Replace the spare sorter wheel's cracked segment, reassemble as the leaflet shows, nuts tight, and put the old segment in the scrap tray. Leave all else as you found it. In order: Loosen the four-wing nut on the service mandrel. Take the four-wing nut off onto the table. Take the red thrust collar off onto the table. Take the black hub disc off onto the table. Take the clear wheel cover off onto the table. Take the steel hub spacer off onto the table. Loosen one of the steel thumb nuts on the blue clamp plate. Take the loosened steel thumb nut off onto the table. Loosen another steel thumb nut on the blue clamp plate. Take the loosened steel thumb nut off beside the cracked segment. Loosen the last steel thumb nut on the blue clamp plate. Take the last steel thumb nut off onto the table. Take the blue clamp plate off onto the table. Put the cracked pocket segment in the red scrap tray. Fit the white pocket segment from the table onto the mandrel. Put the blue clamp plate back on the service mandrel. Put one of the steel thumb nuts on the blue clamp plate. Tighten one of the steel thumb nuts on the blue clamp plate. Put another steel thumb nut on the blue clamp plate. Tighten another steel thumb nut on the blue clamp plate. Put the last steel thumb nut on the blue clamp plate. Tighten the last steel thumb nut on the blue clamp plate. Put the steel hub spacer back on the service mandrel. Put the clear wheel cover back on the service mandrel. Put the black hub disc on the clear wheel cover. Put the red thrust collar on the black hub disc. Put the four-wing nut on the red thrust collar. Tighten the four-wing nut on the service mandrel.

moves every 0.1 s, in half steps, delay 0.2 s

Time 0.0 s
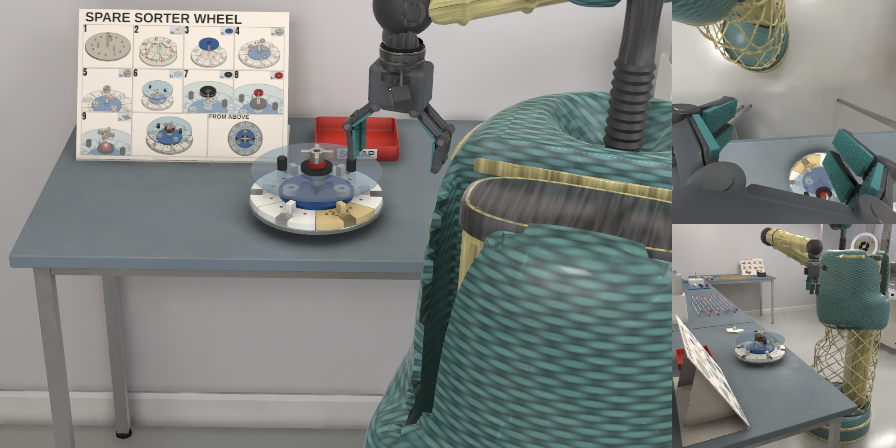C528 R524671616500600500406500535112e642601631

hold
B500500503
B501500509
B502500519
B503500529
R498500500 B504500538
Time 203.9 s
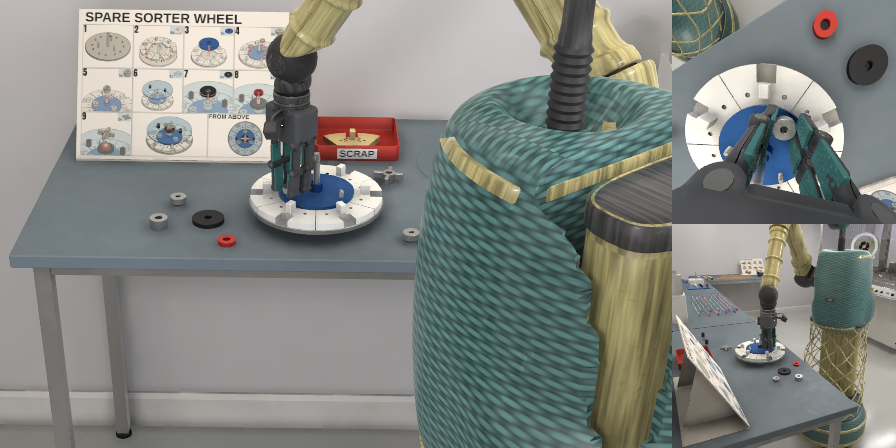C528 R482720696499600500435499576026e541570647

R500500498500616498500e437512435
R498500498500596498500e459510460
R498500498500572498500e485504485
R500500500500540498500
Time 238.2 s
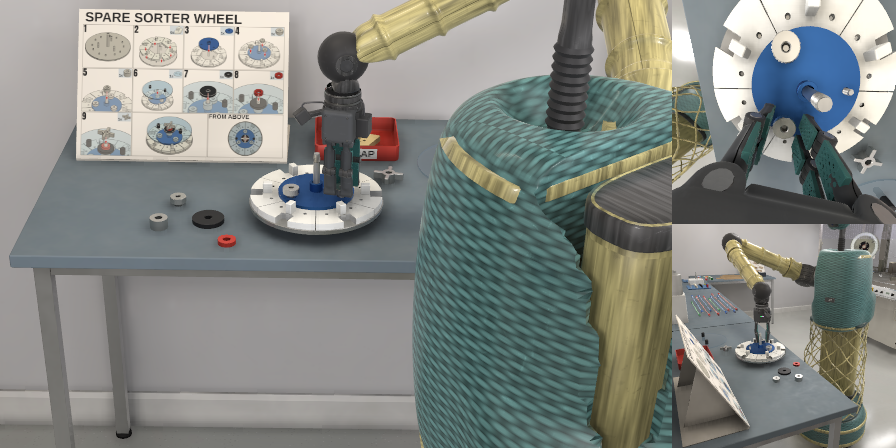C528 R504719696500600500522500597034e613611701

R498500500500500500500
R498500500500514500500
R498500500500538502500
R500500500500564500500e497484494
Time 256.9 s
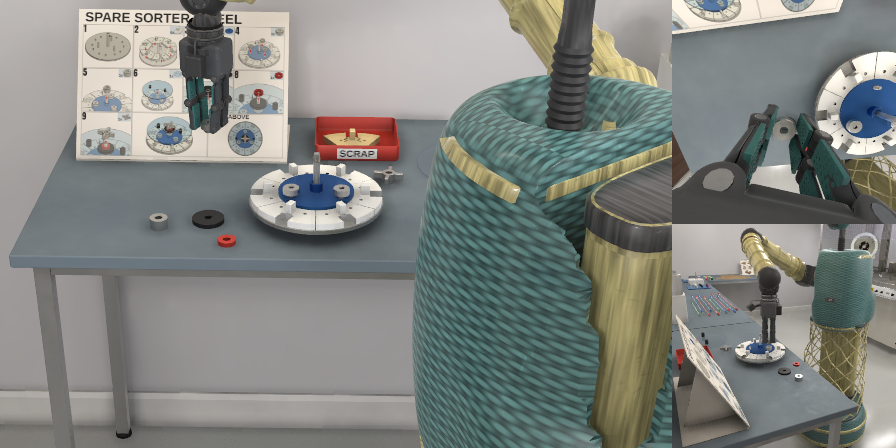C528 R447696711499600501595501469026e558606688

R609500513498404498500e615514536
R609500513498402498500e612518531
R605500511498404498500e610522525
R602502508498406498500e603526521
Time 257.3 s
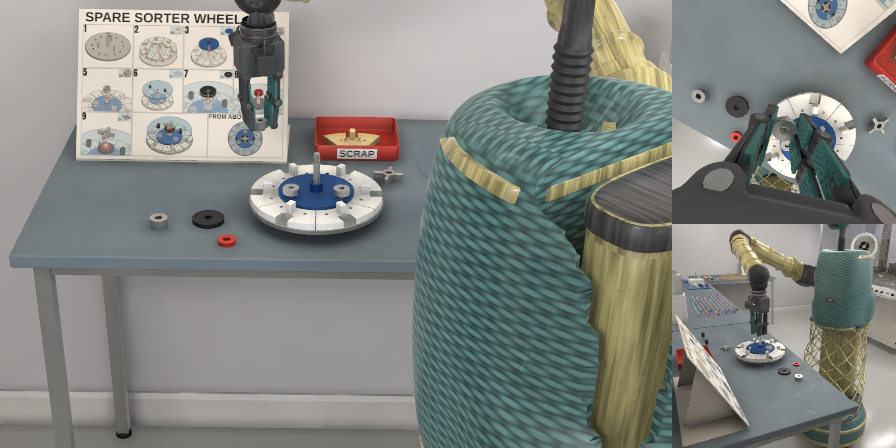C528 R470695713499600501591500541026e582608697

R588510507498414498500e589526515
R564518505498428498500e563526511
R534528503498446498500
R510532501498462498500
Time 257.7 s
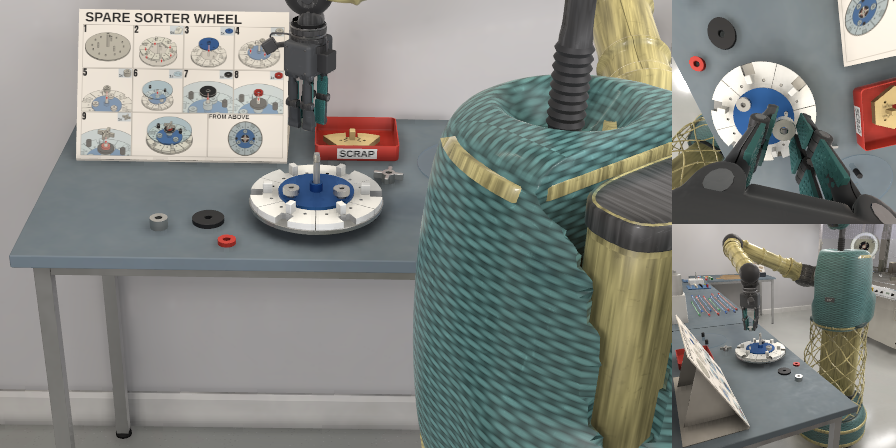C528 R490697715499600501547500588026e605612701

R500526500500480500500
R498514498500492500500
R500504498
hold
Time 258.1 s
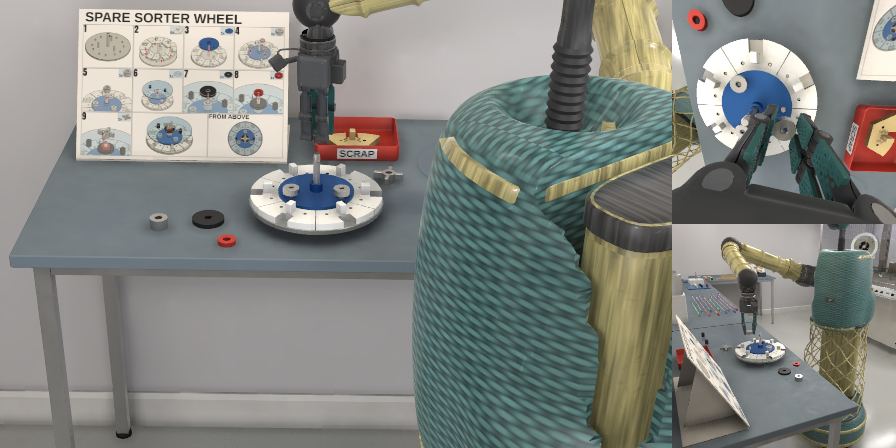C528 R493702716500600500524500597026e609617703

hold
R498500498
hold
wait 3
R500510500
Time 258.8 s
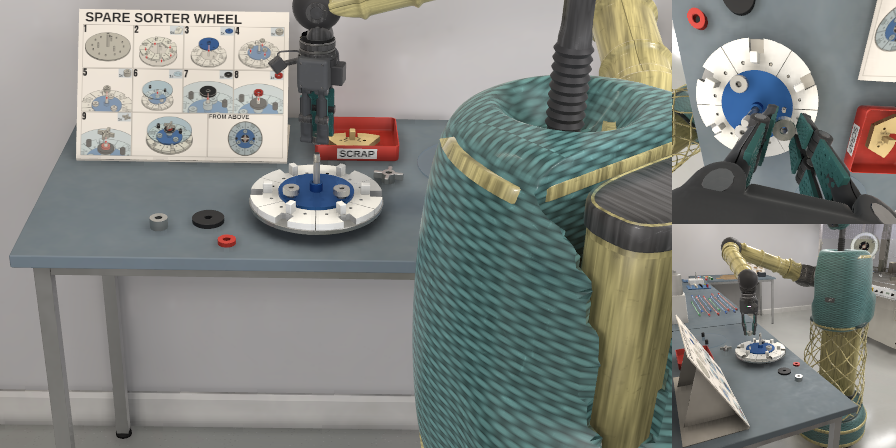C528 R493703715500600500524500597026e608617703

R498522500
R498538500
R498548500e493526509
R500548498
R500538498
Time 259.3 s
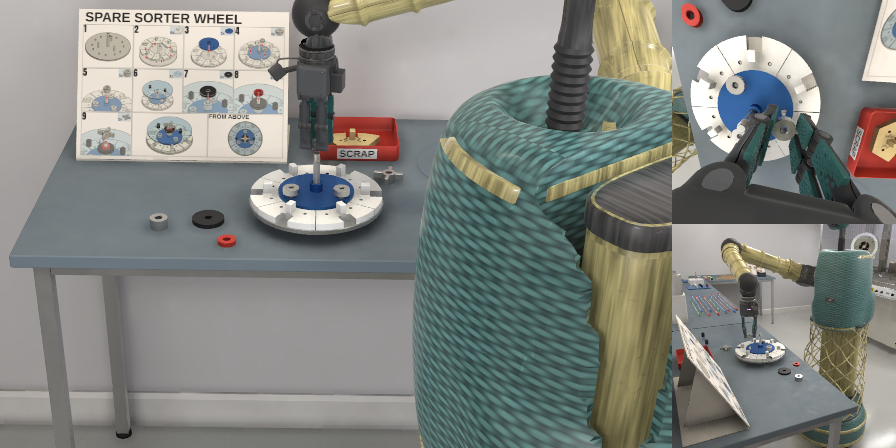C528 R493708715500600500524500597026e607619703

R500526498
R500520498
R500520498
R500518500
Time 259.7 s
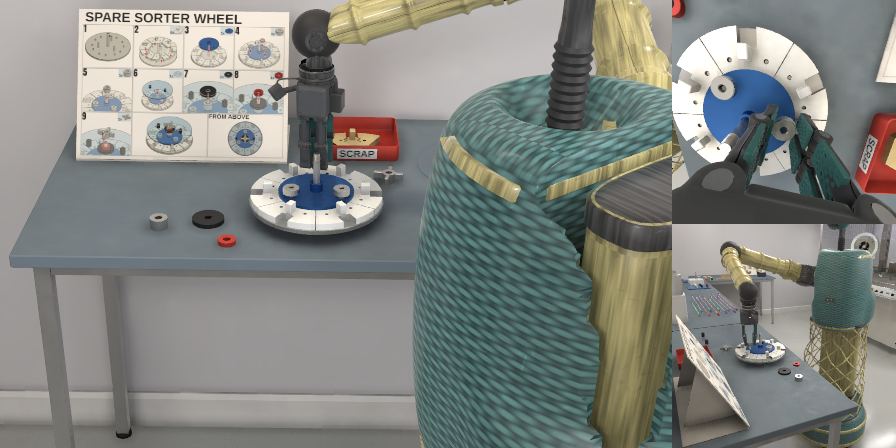C528 R493716715500600500524500597026e606623705

R500512500
hold
hold
R500504500500524500500e500502500
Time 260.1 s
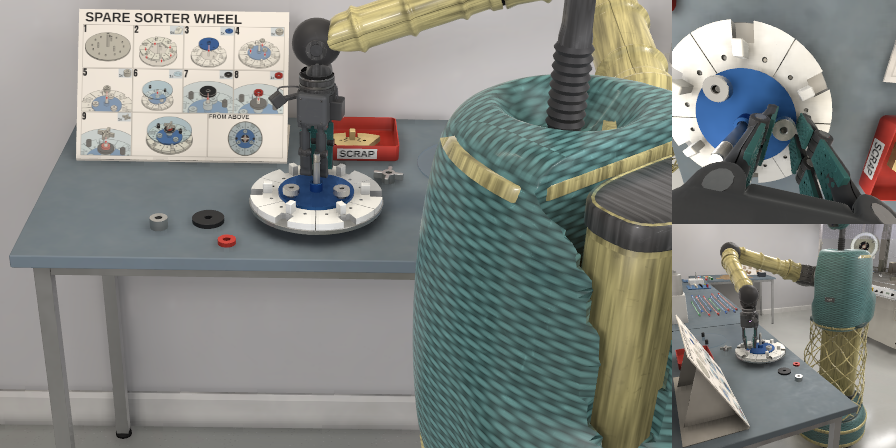C528 R493719715500600500524500597027e606624705

R500504500500552500500
R500504500502578500500e496486496
R500504500502596500500
R500504500502602500500e491480493
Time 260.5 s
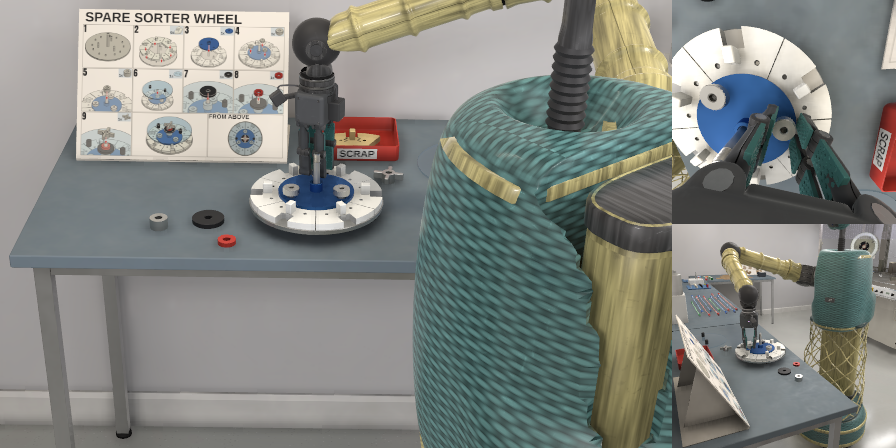C528 R493719715500600500541500591027e605623705

R500504500502604500500
R500504498502606500500e489478493
R500504498502604500500
R500504498500606500500e485476491
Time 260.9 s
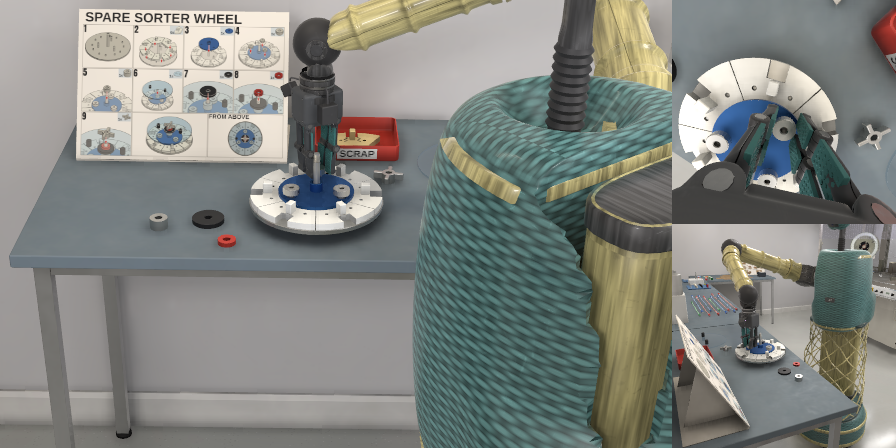C528 R493719715500600500592501540026e604619703

R498504498500606498500
R498504498500610498500e481474488
R498504498500610500500
R500504500500610500500e479468484
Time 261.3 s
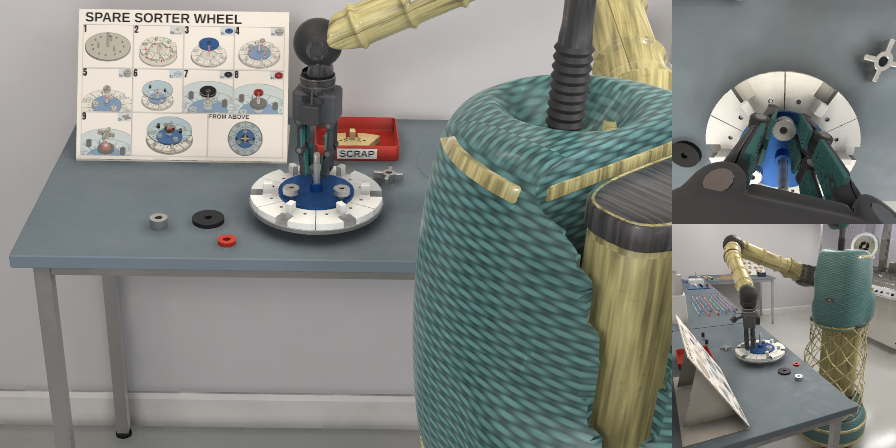C528 R493719715500600500593500464026e601613701

R496506498500610498500
R496504498502610498500e453438466
R496504498502610498500
R498504500500612498500
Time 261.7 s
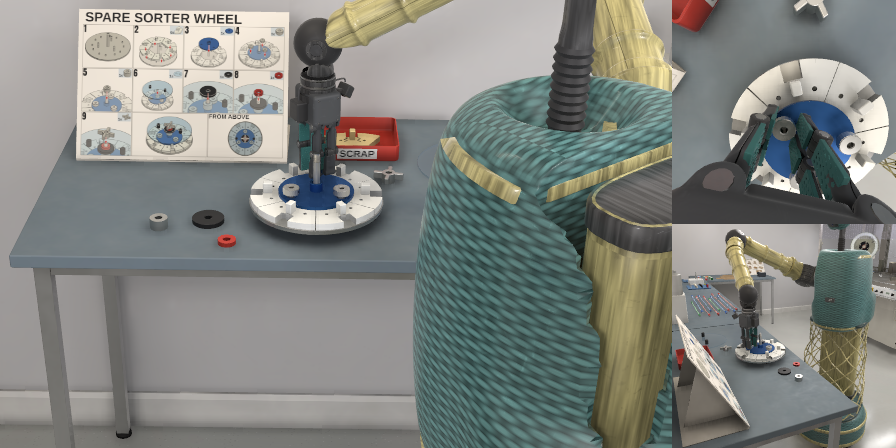C528 R493720715499600500538500408026e597606698

R498504500500614500500
R498504500502614500500e455458466
R496504500502614498500
R498504500502618500500
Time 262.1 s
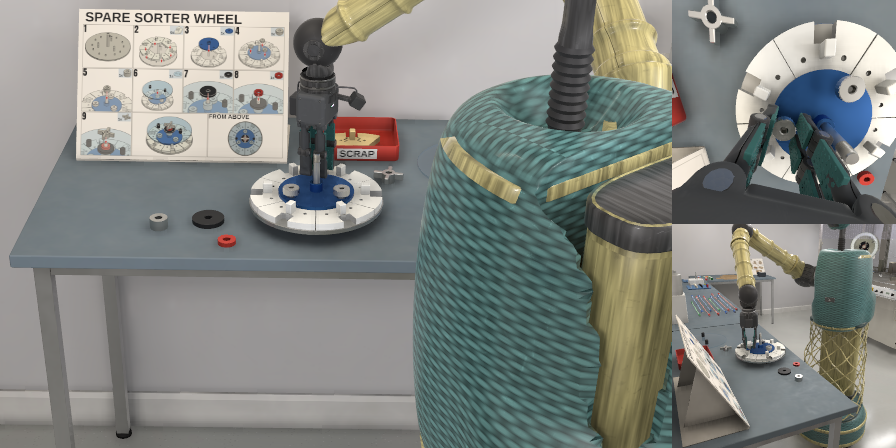C528 R493720715500600500457499410026e588594690

R498504500502618500500e444458455
R498504500502620498500
R498502500500622498500e434462448
R498502500502620498500
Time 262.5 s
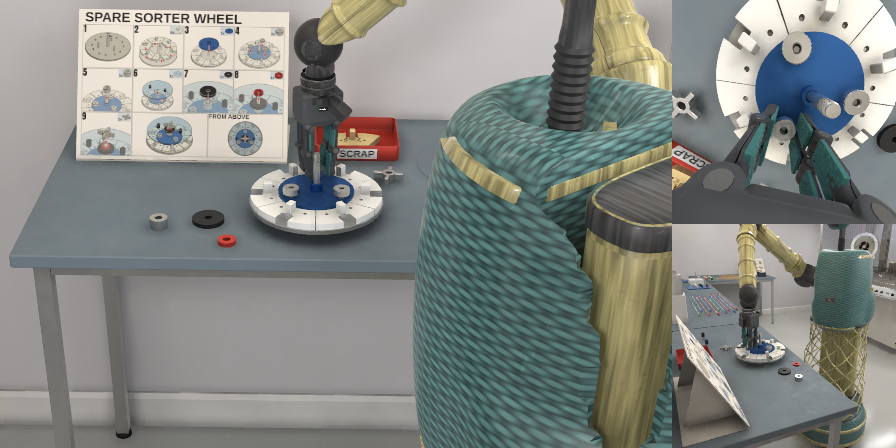C528 R493720715499600500403499474026e578585682

R500502500502620498500e430470444
R500502500502620498500
R500500500500618498500
R500500500500618498500e427486442
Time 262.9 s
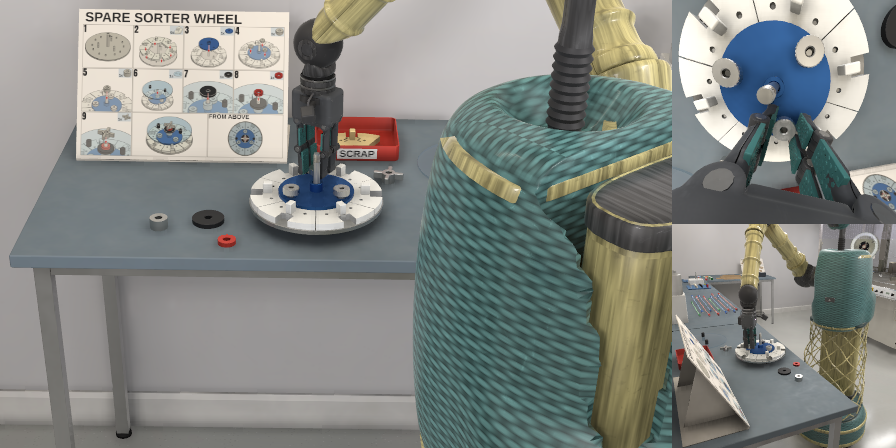C528 R493720715499600500420499560026e564577671

R500500500500620496500
R500500500500618496500e427494440
R500498500500610496500
R500498500500586498500e431504442
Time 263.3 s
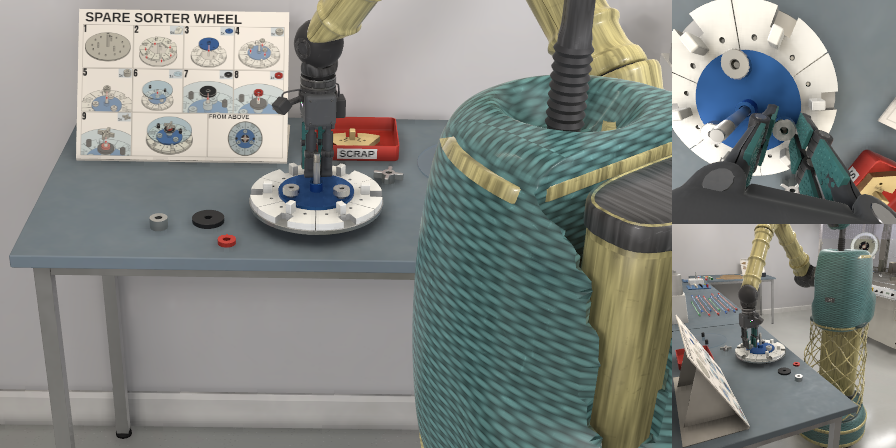C528 R493720715499600500496500600026e550573658

R500498500502560498500
R500498500502528498500
hold
hold
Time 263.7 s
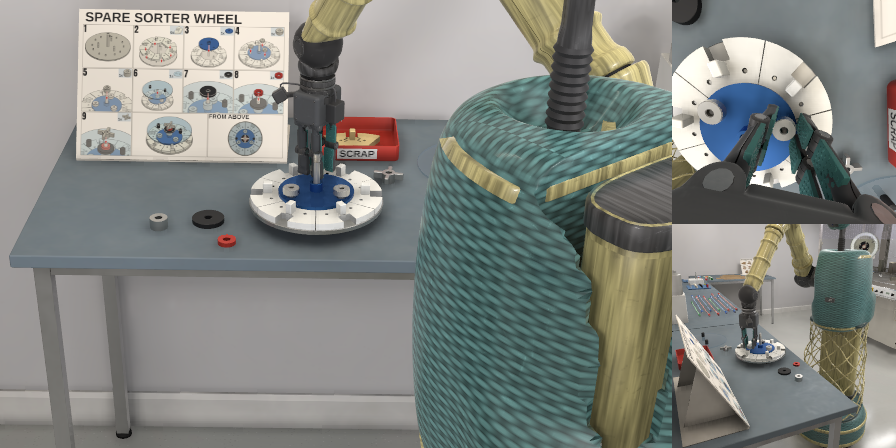C528 R493720715499600500558500581026e537574647

R498498498500498498510
R500498500500498500508
hold
hold
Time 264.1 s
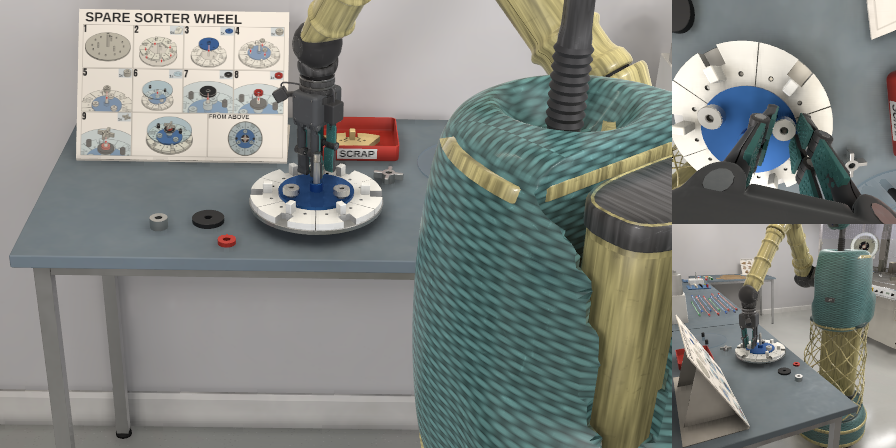C528 R493720715500600500561500580026e536574647

hold
hold
R500500498500492500500
R500500498500468500500
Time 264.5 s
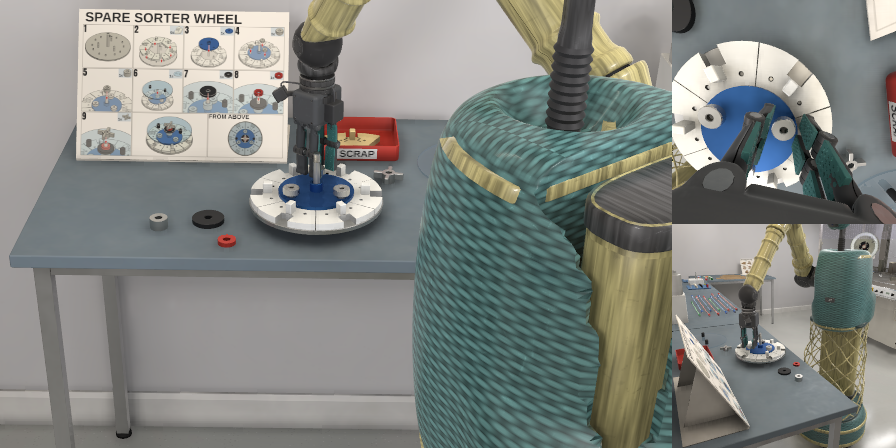C528 R493720716500600500560500580035e536574647

R500500500500440500500
R502500500500410500500
R500500500500388500500e562500553
R500500500500382500500
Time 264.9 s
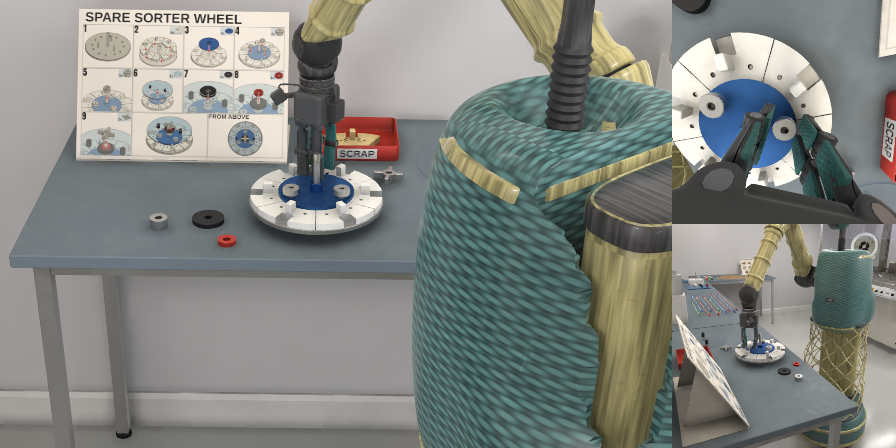C528 R493720715500600500540500592035e539573649

R500500500498382500500
R500500500498380500500e571514562
R500500500498382500500
R500500500498382500500e571522558
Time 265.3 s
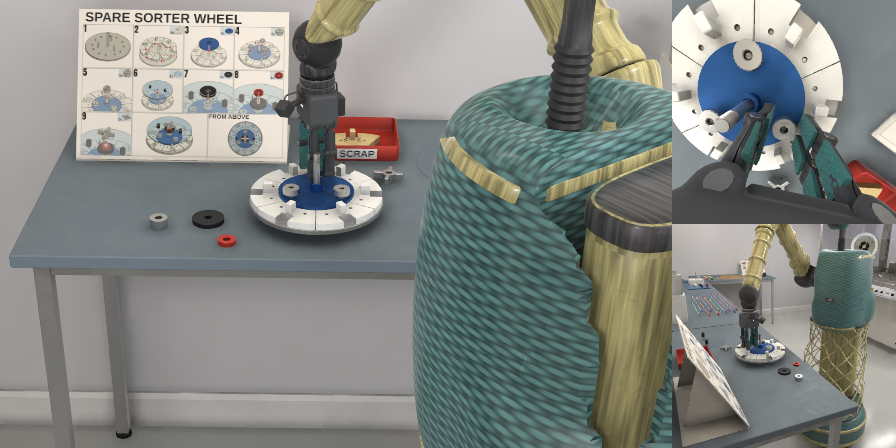C528 R493720715500600500457500590035e552574661

R500500498500382500500
R500500498500380502500e568532556
R498500500498382500500
R500500500498382500500e564542553
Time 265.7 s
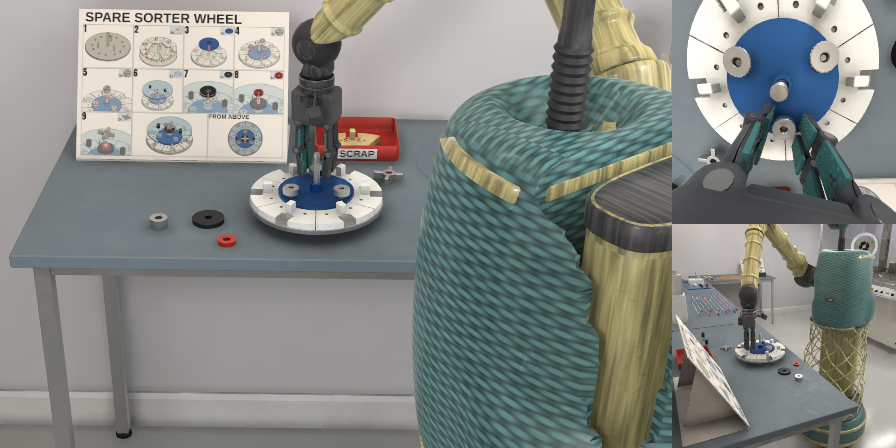C528 R493720715500600500403500523035e567578673

R500500500498382500500
R500500498498380500500e556546547
R500500498500382500500
R500500500500384500500e547546538
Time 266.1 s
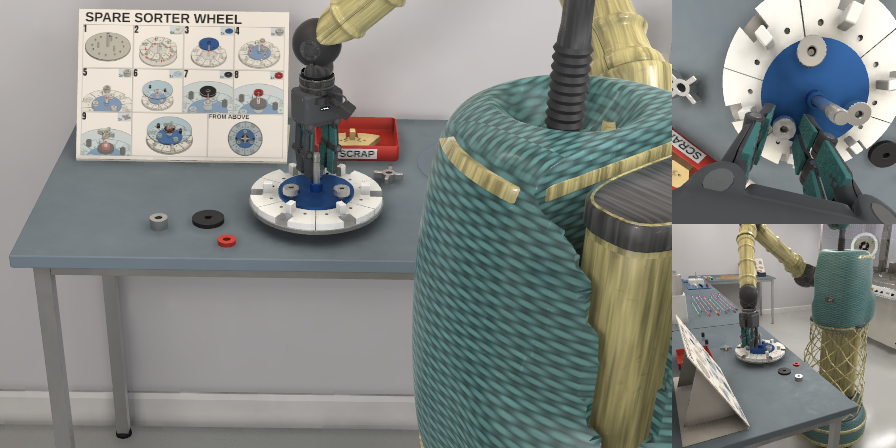C528 R493720715500600500421500439035e580587684

R498500498498386500500
R498500498498390500500
R498500500500392500500e532540527
R500500498500394500500
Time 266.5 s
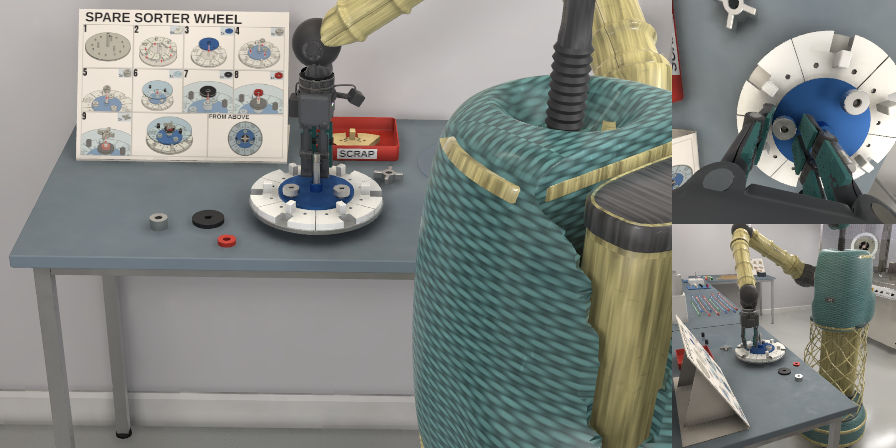C528 R493720715500600500497500400035e590597692

R500500500498392500500
R500502500498392500500e524540520
R498500498498392500500
R500500498500392500500e523534516
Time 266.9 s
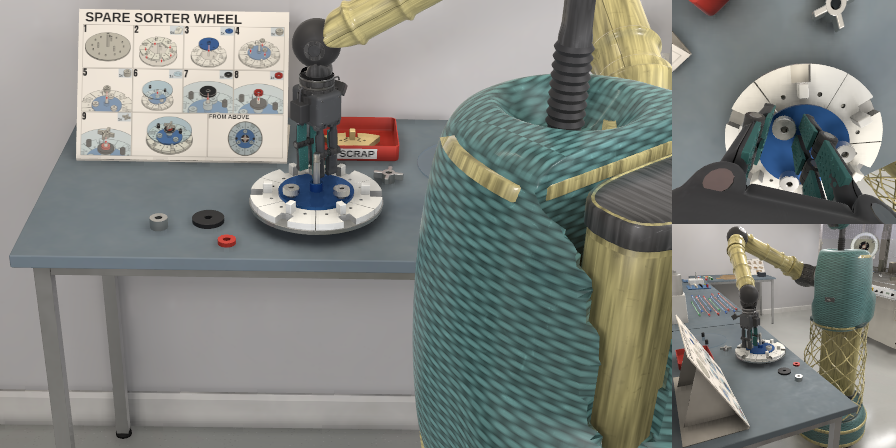C528 R493720715500600500570500428035e596604697

R500498500500392502500
R500502498498392500500e519536516
R498500500498394500500
R500500500500396500500
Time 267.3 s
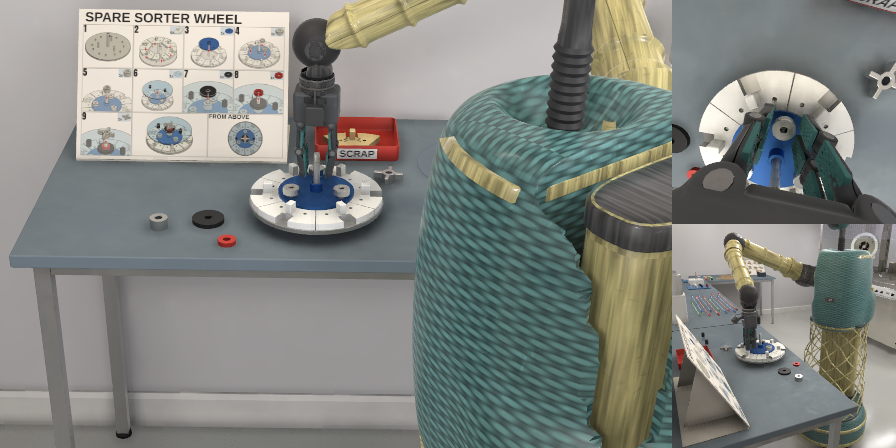C528 R493720715500600500600500501035e601612701

R500498498500396500500e513524509
R500500496500398500500
R498502500498412500500e509526509
R498500500498430500465
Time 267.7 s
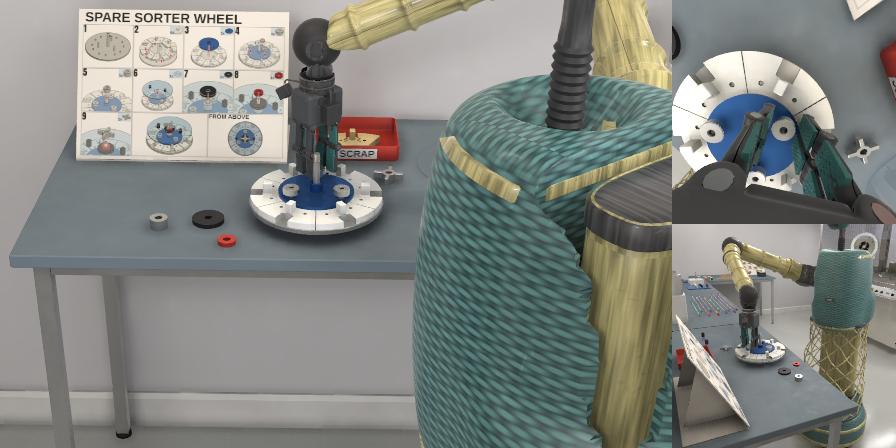C528 R493719715500600500570500572035e603618703

R500500500500458500500
hold
hold
R500498500500502500500
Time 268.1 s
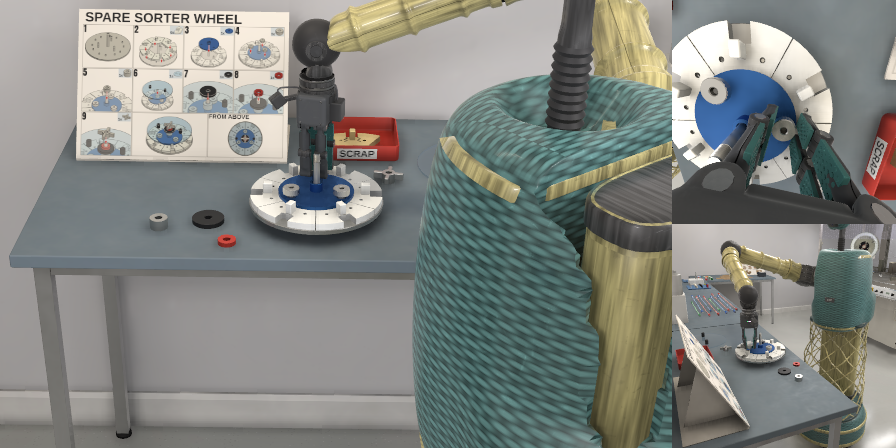C528 R493720715500600500525500597027e605622704

R500498500500520500500
R500498500502546500500
R500498498502572500500e494486496
R500498500500592500500
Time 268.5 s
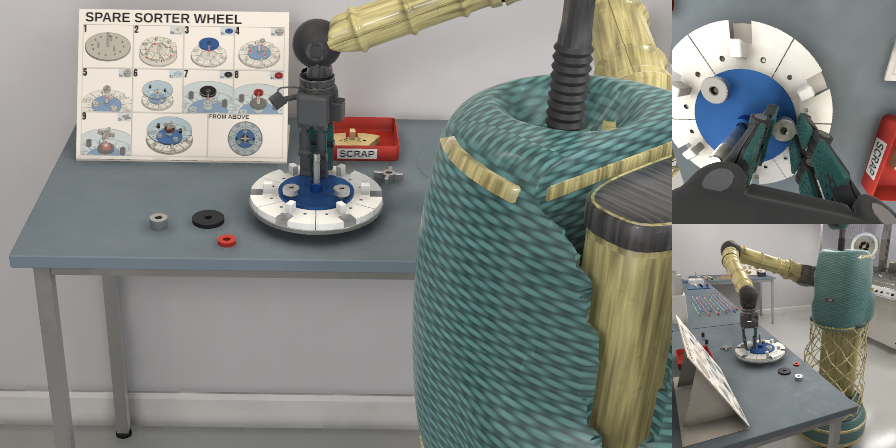C528 R493720715500600500529500596026e605621704

R500498498500602500500e489476491
R500498498502604498500
R500498498502604498500e487472489
R500498498502606500500
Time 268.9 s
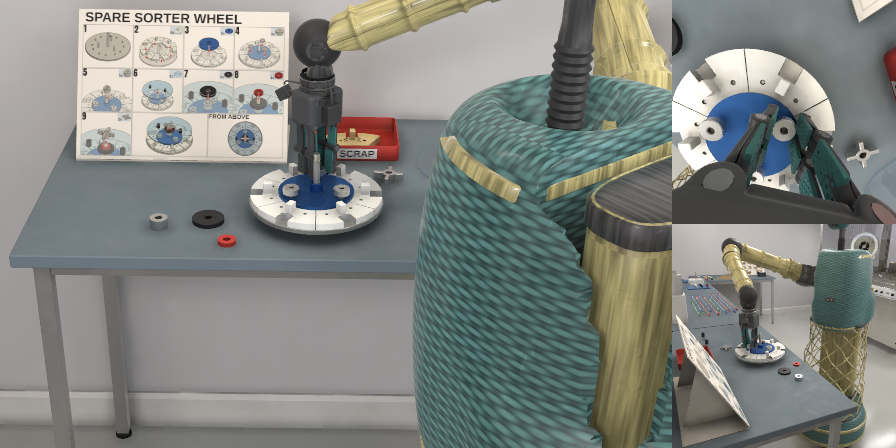C528 R493720715500600500580501560026e603617703

R500498498502606498500e483470487
R498498498500608498500
R498498498500610500500e479466484
R498498498500608498500
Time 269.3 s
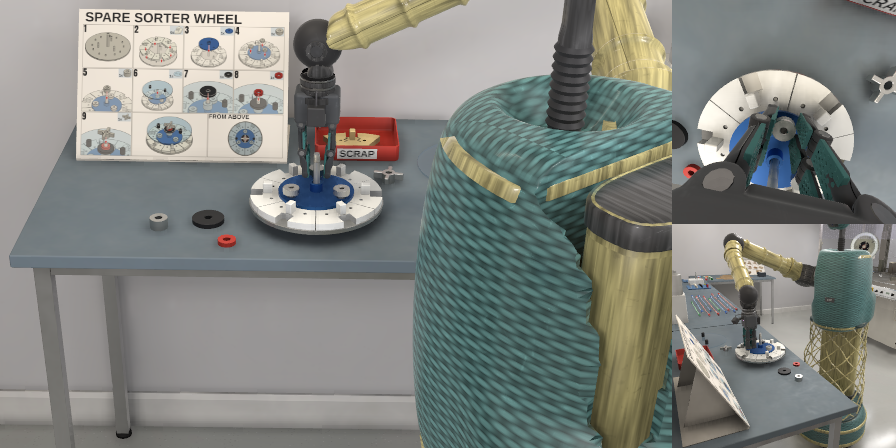C528 R493720715500600500599500485026e600611701

R498498498500608498500e473464482
R496498498502608498500
R496498498502608500500e472462478
R496498498502610500500
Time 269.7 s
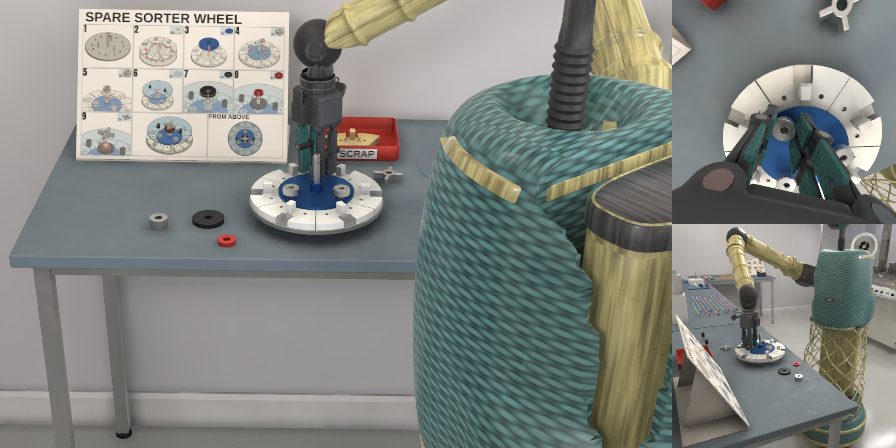C528 R493720715500600500557500418026e596604697

R498498500502612500500e466460471
R498498500502614500500
R496498500502616500500
R498498500502620498500e449452460
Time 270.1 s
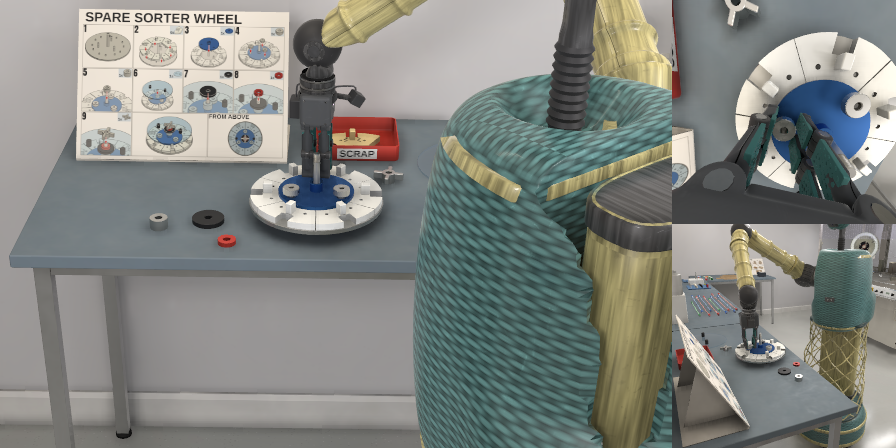C528 R493720715500600500479500402026e589595692

R498498500502620498500
R498498500502620498500
R498498500502618498500e438460449
R500498500502618498500
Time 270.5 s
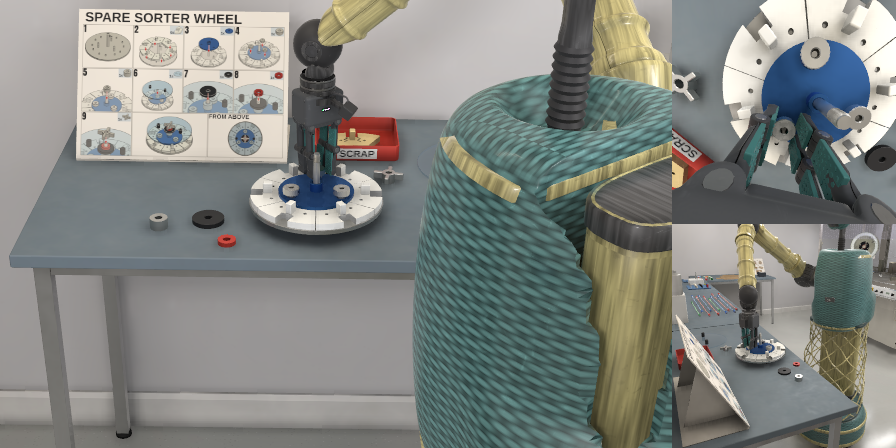C528 R493720715500600499411499454026e579586684

R500498500502620498500
R500498500502618498500e429470442
R500498500502620496500
R500498500500620498500e427480440
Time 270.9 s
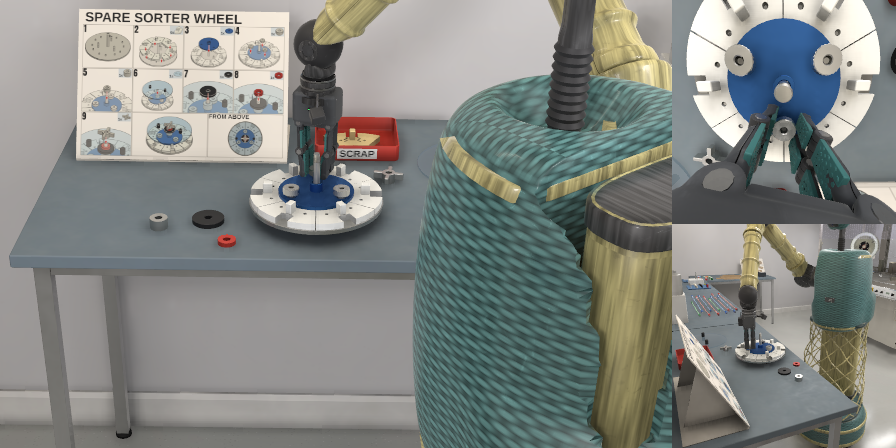C528 R493720715499600499408499540026e566578672

R500498500500620498500e429486442
R500498500500618496500
R500498500500618496500e427498440
R500498500500610496500
